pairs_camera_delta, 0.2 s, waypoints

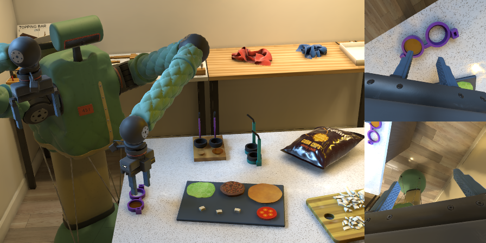R -433 -11 1456, 6 89 45, -80 31 -52, 110. L -135 212 1562, 6 89 44, 63 -38 68, 49. Base. Camera 936, -6 -89 -44

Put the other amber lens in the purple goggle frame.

R: position x=+1 y=-1 z=+1 rotation rx=-0.1 ry=+0.0 rz=+0.0 | L: position x=+32 y=-32 z=+30 rotation rx=+0.1 ry=+0.0 rz=+0.1 grip=+3 | base forward=+0 left=+0 turn_left=+0.0
